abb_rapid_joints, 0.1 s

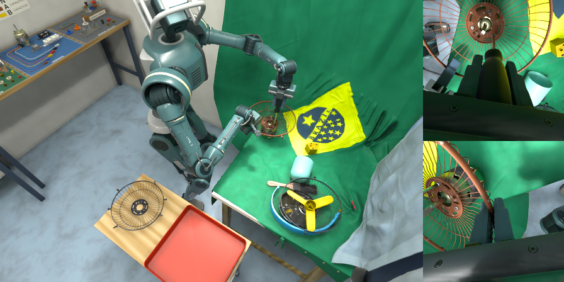R joints 26 28 -53 117 33 -81 -76, 399 -43 848, 30 33 -89, -62 -65 -45, 5. L joints 73 12 -71 80 -109 102 138, 497 21 972, 0 0 -100, 97 -25 0, 29. Torso joints 432. Base. Camera 340 -892 1820, -12 61 -78, 99 15 -4
T_ROB_R: MoveAbsJ [26.5,28.2,-52.9,116.6,33.4,-81.1,-75.6], vmax, fine, tool0;
T_ROB_R: g_MoveTo 5.0;
T_ROB_L: MoveAbsJ [73.2,12.1,-70.6,79.7,-109.1,101.7,138.5], vmax, fine, tool0;
T_ROB_L: g_MoveTo 29.5;
Set_torso [432.1];
Set_base [0.0,0.0,0.0];

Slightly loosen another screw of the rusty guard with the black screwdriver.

T_ROB_R: MoveAbsJ [26.2,28.5,-52.8,116.9,33.4,-80.4,-75.8], vmax, fine, tool0;
T_ROB_R: g_MoveTo 0.0;
T_ROB_L: MoveAbsJ [73.4,12.2,-70.6,80.0,-109.2,101.8,138.7], vmax, fine, tool0;
T_ROB_L: g_MoveTo 0.0;
